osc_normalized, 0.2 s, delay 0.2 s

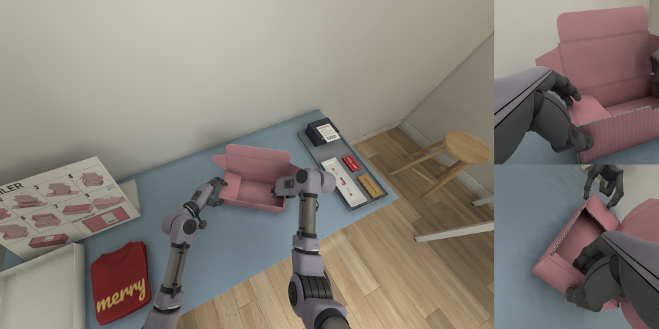R 520 -102 42, 11 -4 -99, 3 100 -4, 18, tips 14 28 123, 22 61 124, 5 61 123, -12 42 58, -28 39 52. L 490 146 72, 37 -54 -75, -90 -1 -44, 58, tips 15 -10 124, 24 -83 125, 5 -84 125, -11 -40 66, -27 -38 59. Base. Camera 227 9 795, 49 7 -87, 14 -99 0

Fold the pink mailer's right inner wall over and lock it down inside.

[0.001, -0.013, 0.002, 0.026, 0.001, 0.000, 0.68, 0.000, 0.000, 0.000, 0.000, -0.022, -0.005, 0.000, -0.027, -0.001, 0.000, 0.000, 0.000, 0.000, 0.000, 0.000, 0.000, 0.000, 0.000, 0.000, 0.000, 0.000, 0.09, 0.000, 0.000, 0.000, 0.000, 0.000, 0.000, 0.000, 0.000, 0.000, 0.000, 0.000, 0.000, 0.000, 0.000, 0.000, 0.000, 0.000, 0.000]
